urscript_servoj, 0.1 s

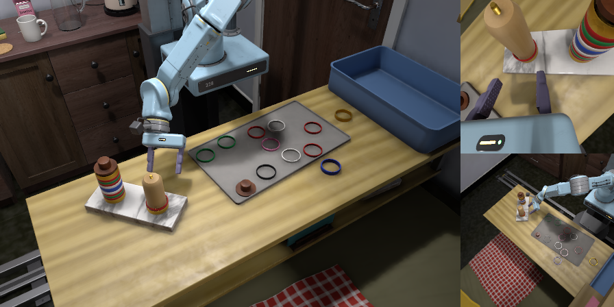R joints 8 57 -48 112 128 49 49, 535 -402 82, 60 -46 -65, -61 -79 -1, 62. Torso joints 541. Base. Camera 1245 -585 775, -64 37 -68, 51 86 -2
servoj([0.1354, 1.0007, -0.8382, 1.9522, 2.2324, 0.8540, 0.8632])
rq_move(35)
set_torso([0.541])
set_base([0.000, 0.000, 0.0000])

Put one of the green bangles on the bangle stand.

servoj([-0.0005, 1.0065, -0.8934, 2.1070, 2.3653, 0.8729, 0.8386])
